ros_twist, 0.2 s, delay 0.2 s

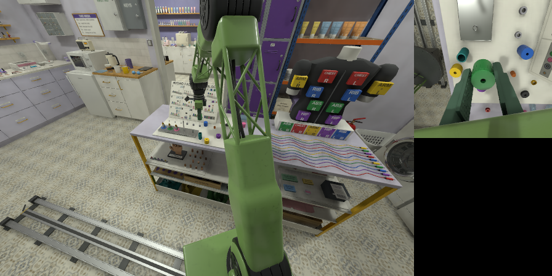R 813 2 999, 0 0 -100, 96 -27 0, 31. Base. Head -16 40. Camera 22 172 1495, 74 -21 -64, -27 -96 0

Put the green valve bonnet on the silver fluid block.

twist: {linear: {x: 0.091, y: 0.174, z: 0.001}, angular: {x: -0.02, y: 0.00, z: 1.48}}
gripper: {position: 0.028}
cmd_vel: {linear: {x: 0.000, y: 0.000}, angular: {z: 0.00}}
head: {pan: 0.00, tilt: 0.00}
